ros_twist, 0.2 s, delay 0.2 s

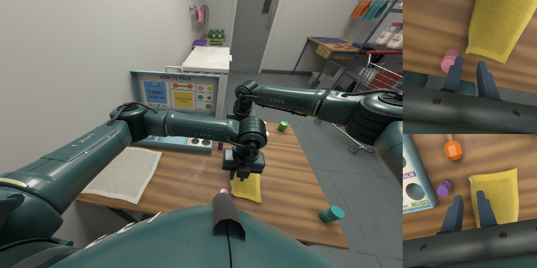R 562 -83 127, 6 -1 -100, -1 -100 1, 23. L 346 -78 127, 1 -3 -100, 0 -100 3, 24. Base. Head 8 45. Camera 110 11 554, 70 10 -71, 14 -99 0

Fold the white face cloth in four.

right_twist: {linear: {x: 0.001, y: -0.005, z: 0.007}, angular: {x: 0.00, y: 0.00, z: 0.00}}
right_gripper: {position: 0.026}
left_twist: {linear: {x: 0.010, y: 0.046, z: 0.006}, angular: {x: 0.04, y: 0.05, z: -0.26}}
left_gripper: {position: 0.033}
cmd_vel: {linear: {x: 0.000, y: 0.000}, angular: {z: 0.00}}
head: {pan: 0.00, tilt: 0.00}
